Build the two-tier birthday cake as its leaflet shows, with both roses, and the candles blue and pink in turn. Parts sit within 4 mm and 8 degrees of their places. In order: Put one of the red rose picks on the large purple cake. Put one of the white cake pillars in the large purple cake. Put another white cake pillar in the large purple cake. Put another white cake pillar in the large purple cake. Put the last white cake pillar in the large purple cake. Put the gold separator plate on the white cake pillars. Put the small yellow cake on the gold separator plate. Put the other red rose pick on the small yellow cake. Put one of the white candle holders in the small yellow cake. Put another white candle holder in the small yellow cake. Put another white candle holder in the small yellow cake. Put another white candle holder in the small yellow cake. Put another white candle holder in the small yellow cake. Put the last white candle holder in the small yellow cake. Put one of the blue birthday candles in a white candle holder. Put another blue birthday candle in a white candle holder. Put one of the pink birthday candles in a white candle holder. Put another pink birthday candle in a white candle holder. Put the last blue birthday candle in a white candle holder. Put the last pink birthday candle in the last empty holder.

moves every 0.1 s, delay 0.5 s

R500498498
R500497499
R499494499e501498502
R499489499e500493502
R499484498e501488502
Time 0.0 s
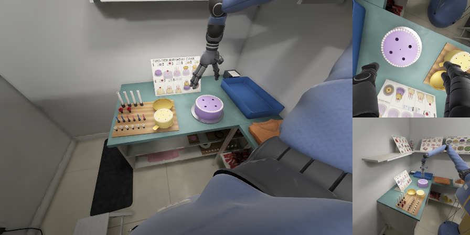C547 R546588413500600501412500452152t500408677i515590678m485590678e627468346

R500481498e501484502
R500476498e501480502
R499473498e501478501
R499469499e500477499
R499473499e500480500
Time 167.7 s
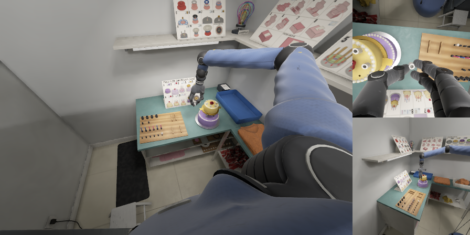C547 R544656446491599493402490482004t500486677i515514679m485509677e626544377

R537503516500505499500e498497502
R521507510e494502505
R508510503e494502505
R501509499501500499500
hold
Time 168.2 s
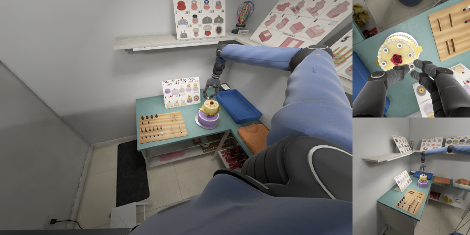C547 R574652461489599497404490526004t500486677i515514679m485509677e636544370

hold
hold
hold
hold
R499499498t500503499i500493497
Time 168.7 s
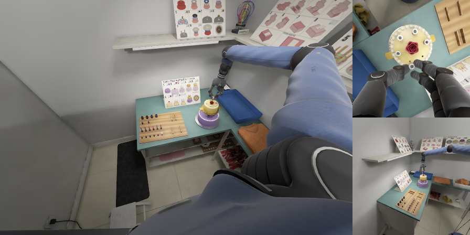C547 R585655466489599497405490530004t500486676i515514679m485509677e636541370

R498499498
hold
hold
hold
R500499498
R501501498
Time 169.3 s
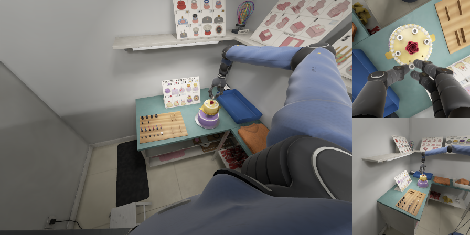C547 R585655466489599498405491530004t500485677i515514679m485509677e636542370

R502503498
R501503498
R500503498
R499503498
R499503498
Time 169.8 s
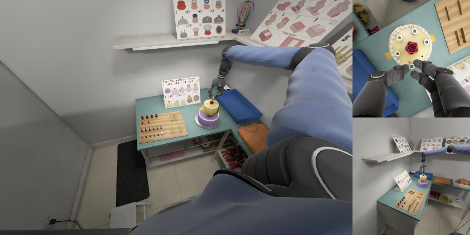C547 R585655466489599498405491530004t500485677i515513679m485509677e636542370

R500503498
R500503498
R500503498
R499503498
R499503498
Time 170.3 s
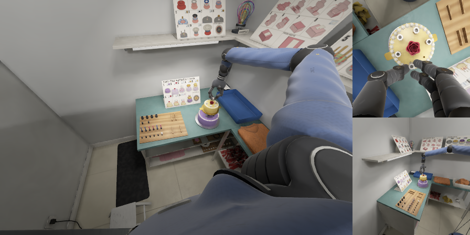C547 R586658466489599498405491530004t500485677i515513679m485509677e636543370

R499502498
hold
hold
hold
hold
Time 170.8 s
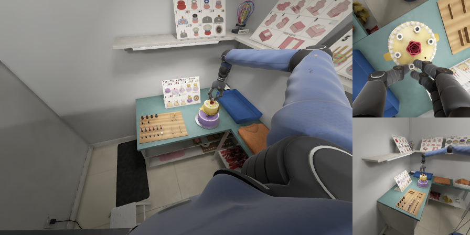C547 R586661465489599498405491530004t500485677i515513679m485509677e635544370

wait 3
Ri500494498
R500497498t500502499i500497499
Rt500499500i500501500
R499497499t500498500i500502500m500502500
R499497499t500497500i500503500m500504500
R499496498t500496500i500504500m500505500
R500494498t500492500i500508500m500511501
R500487498t500492500i500509500m500512501
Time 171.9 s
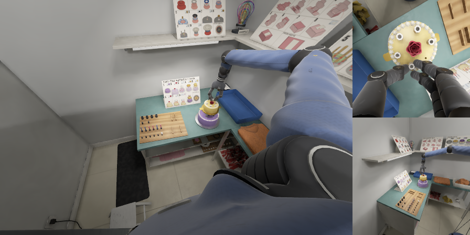C547 R586661465489599498405491530004t500485677i515514679m485509677e636544370

R498480497i500506499
R489477493
R478478488
R462484481500498499500m500501500
R450492475500497500500m500501500e492497506
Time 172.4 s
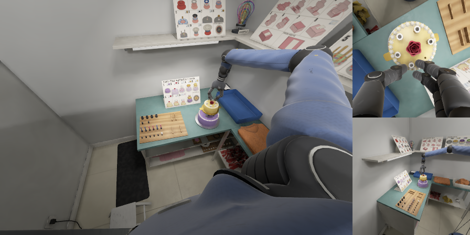C547 R586660466489599498405491530018t500478677i515520679m485517678e636544370

R443500471499495500500e487497510
R442504471499493500500
R442507471500491500500
R443510470500490501500
R443512470499489501500e475503517
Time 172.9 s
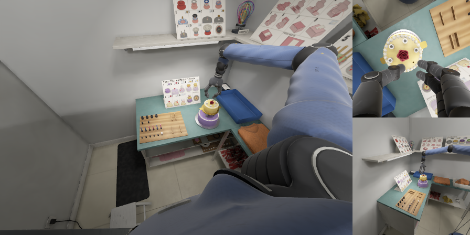C547 R571651459490599498405491528028t500474677i515525678m485524678e636541370

R443513471499488501500e473502518
R442515471500488501500e468505519
R444517471500488500500e468507519
R443518471500487501500e466508519
R444520471500486501500e464509519
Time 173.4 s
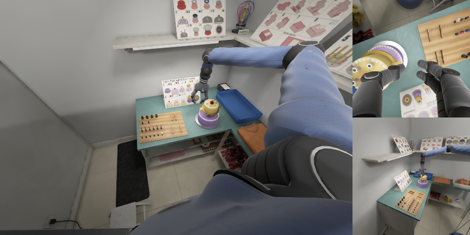C547 R542655444491600496401491513028t500474677i515525678m485525678e627541376

R445522472500487501500e462510519
R446522473500488501500
R447526472500488500500
R448528472500489500500
R448530473500490501500e455518513
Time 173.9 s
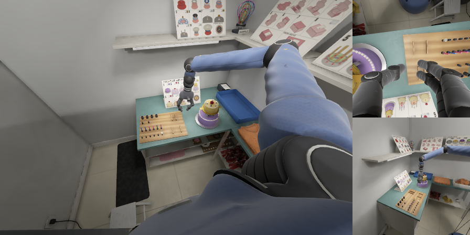C547 R516664431492600494401491492028t500474677i515525678m485525678e614542384

R452533475500492501500e455518511
R456537477500493501500
R462540480500495501500
R474539486501497501500
R484535491
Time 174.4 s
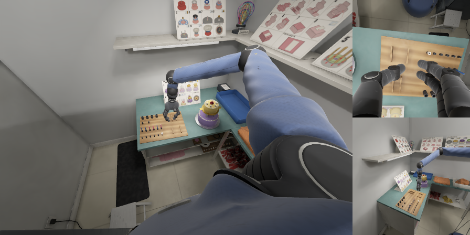C547 R486680416494600492405492470028t500474677i515525678m485525678e586551395

R494526496
R498517497e493511500
R500508499
hold
R500499499500500500500
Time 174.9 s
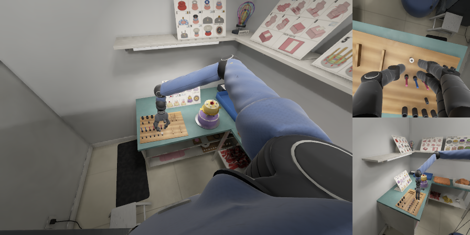C547 R469701408494599492408491462028t500474677i515525678m485525678e568564397

hold
R500500498t500505500i500496500m500495500
R500505498t500506500i500495500
R501511499500499500500t500506500i500495500m500495500
R501512499t500506500i500495500m500495500
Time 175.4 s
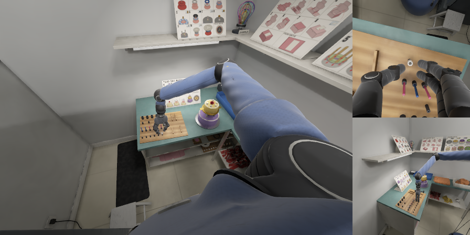C547 R468706408493599492408491462028t500474677i515525678m485525678e566566397

R500508499t500506500i500495500m500495500
R499504498t500506500i500495500m500495500
Rt500506500i500495500m500494500
Rt500501500i500495500m500495500
Ri500500499m500494500
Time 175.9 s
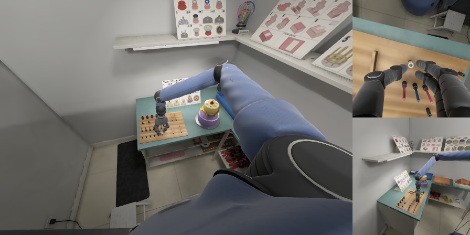C547 R469709408494599492408491461018t500480677i515520678m485520678e566568397

Rt500500499m500494500
R500499499t500504498i500497499m500499499
Rt500507497i500495499m500499498
R500497499t500505499m500501499
R500489498
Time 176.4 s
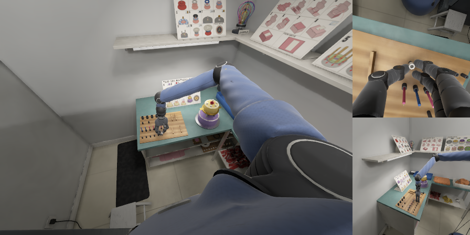C547 R469711408493599492408491461006t500485678i515515679m485512678e565569397

R500480499
R503466501e507480502
R509456504
R520450511
R532450516i500494498
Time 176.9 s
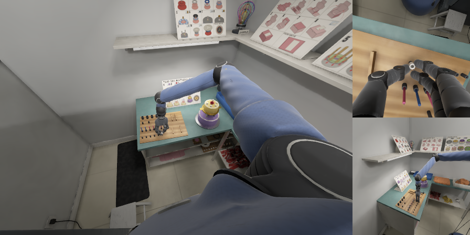C547 R469710407493599492408491461004t500486677i515515678m485509677e566569397

R540453521499499500500t500504498m500499500
R545458523
R548464524499499499500e537477491
R550467526500498499500e535476489
R550469527500498499500
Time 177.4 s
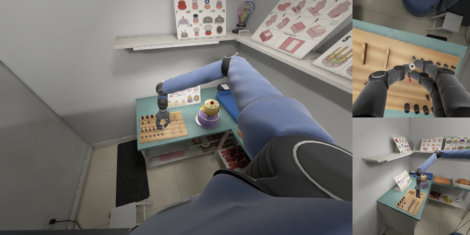C547 R475691411493599492408491461003t500486677i515515678m485509677e574559397

R552472527500498499500
R553474528
R554476527500498499500e528489487
R555477528e526489487
R554478528500498499500e523492488
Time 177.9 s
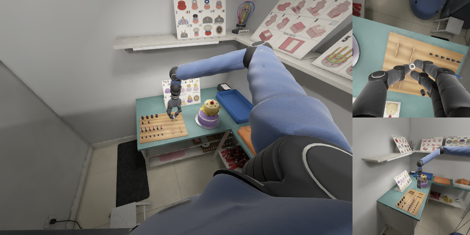C547 R499672424493599492409490459003t500487677i515515678m485508677e595546392

R555480528e520496489
R555482528500498499500e517494490
R556485528e515496491
R555485529e511496493
R554488528500499499500
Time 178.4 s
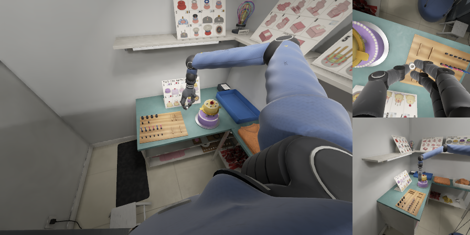C547 R530659440493599491411490456003t500487677i515515678m485508677e615538383

R550491526
R543497521
R533503516501500499500
R519508509
R507511503
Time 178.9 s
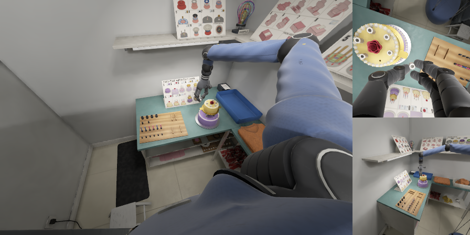C547 R556652454494599491411490455003t500487677i515515678m485508677e623536378

R500507499
R499502498
hold
hold
hold
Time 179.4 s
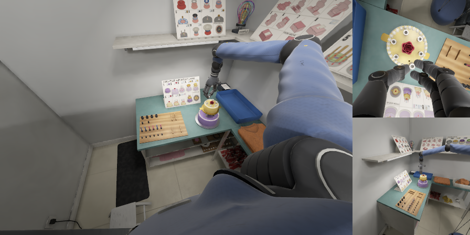C547 R573653464494599491412490454003t500487677i515515678m485508677e625537377

hold
R500501499
R500503499
R500504499
R500503499e494501504
R500503498
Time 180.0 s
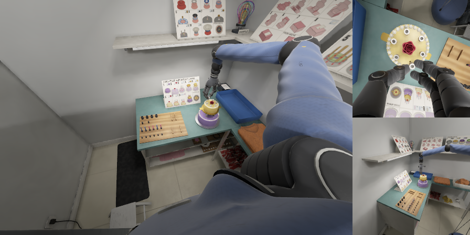C547 R573655464494599491412491454003t500487677i515515678m485508677e625538377

R499503498
R500503498
R500503498
R499503498
R499503498
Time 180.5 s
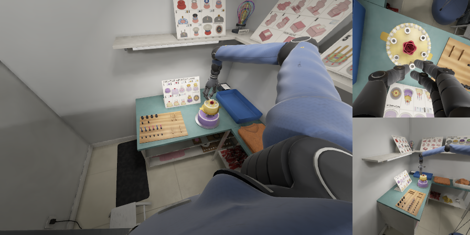C547 R574657464494599491412491454003t500487677i515515678m485508677e624538378

R499503499
R500503498
hold
R500498498
hold
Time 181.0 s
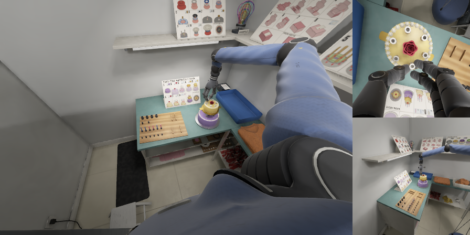C547 R574660464494599491412491454003t500487677i515515678m485508677e624539378

hold
hold
hold
hold
R499497498t500502499
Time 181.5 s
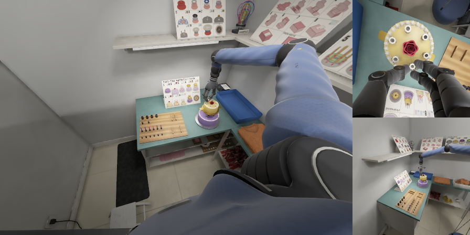C547 R574662464494599491412491454003t500487676i515515678m485508677e624540378

Rt500501500i500498499
Rt500499500i500501500
Rt500499500i500502500m500502500
R500496498t500497500i500503500m500504500
R500494498t500496500i500504500m500505500
R499486499t500493500i500506500m500510501
R497480498i500503500
R485480494i500501500
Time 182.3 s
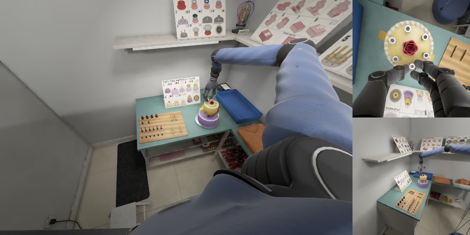C547 R574661464494599491412491454004t500486677i515516678m485508677e624540378

R470485489m500503500
R453491484i500499500
R441496481500499500500m500501500e478498513
R436501479e474500515
R435502479499498500500e469501517
